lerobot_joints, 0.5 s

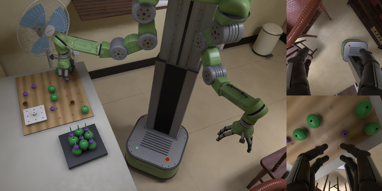R joints 68 -12 60 54 135 128 -122, 243 -585 923, 1 1 -100, -99 -16 -1, 30, tips 18 -23 147, 18 23 147, -18 23 147, -18 -23 147. L joints 40 -38 79 71 58 -146 108, 334 410 987, 0 0 -100, 0 -100 0, 126, tips 18 74 147, 18 -74 147, -18 -74 147, -18 74 147. Torso joints 810. Base. Camera 1127 162 1993, -65 -19 -74, -37 93 8
{"right_j1.pos": 67.7, "right_j2.pos": -11.7, "right_j3.pos": 60.2, "right_j4.pos": 53.5, "right_j5.pos": 134.6, "right_j6.pos": 128.4, "right_j7.pos": -122.5, "right_grip.pos": 24, "right_thumb_x.pos": 18.0, "right_thumb_y.pos": -23.3, "right_thumb_z.pos": 146.9, "right_index_x.pos": 18.4, "right_index_y.pos": 22.9, "right_index_z.pos": 146.7, "right_middle_x.pos": -18.4, "right_middle_y.pos": 23.0, "right_middle_z.pos": 146.8, "right_ring_x.pos": -18.4, "right_ring_y.pos": -22.7, "right_ring_z.pos": 146.5, "left_j1.pos": 40.2, "left_j2.pos": -37.9, "left_j3.pos": 78.8, "left_j4.pos": 70.8, "left_j5.pos": 58.4, "left_j6.pos": -145.8, "left_j7.pos": 108.2, "left_grip.pos": 100, "left_thumb_x.pos": 18.4, "left_thumb_y.pos": 74.0, "left_thumb_z.pos": 146.6, "left_index_x.pos": 18.4, "left_index_y.pos": -74.1, "left_index_z.pos": 146.5, "left_middle_x.pos": -18.4, "left_middle_y.pos": -74.1, "left_middle_z.pos": 146.5, "left_ring_x.pos": -18.4, "left_ring_y.pos": 74.1, "left_ring_z.pos": 146.5, "t1.pos": 809.6, "forward.pos": 0.0, "left.pos": 0.0, "turn_left.pos": 0.0}

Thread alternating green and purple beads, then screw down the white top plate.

{"right_j1.pos": 72.9, "right_j2.pos": -7.5, "right_j3.pos": 55.1, "right_j4.pos": 51.2, "right_j5.pos": 137.5, "right_j6.pos": 122.9, "right_j7.pos": -121.9, "right_grip.pos": 24, "right_thumb_x.pos": 17.9, "right_thumb_y.pos": -23.3, "right_thumb_z.pos": 147.0, "right_index_x.pos": 18.4, "right_index_y.pos": 23.3, "right_index_z.pos": 146.8, "right_middle_x.pos": -18.4, "right_middle_y.pos": 23.1, "right_middle_z.pos": 147.0, "right_ring_x.pos": -18.4, "right_ring_y.pos": -23.1, "right_ring_z.pos": 146.6, "left_j1.pos": 40.1, "left_j2.pos": -37.9, "left_j3.pos": 78.7, "left_j4.pos": 70.9, "left_j5.pos": 58.3, "left_j6.pos": -145.8, "left_j7.pos": 108.2, "left_grip.pos": 100, "left_thumb_x.pos": 18.4, "left_thumb_y.pos": 74.0, "left_thumb_z.pos": 146.6, "left_index_x.pos": 18.4, "left_index_y.pos": -74.1, "left_index_z.pos": 146.5, "left_middle_x.pos": -18.4, "left_middle_y.pos": -74.1, "left_middle_z.pos": 146.5, "left_ring_x.pos": -18.4, "left_ring_y.pos": 74.1, "left_ring_z.pos": 146.5, "t1.pos": 809.6, "forward.pos": -0.1, "left.pos": -0.2, "turn_left.pos": 0.0}
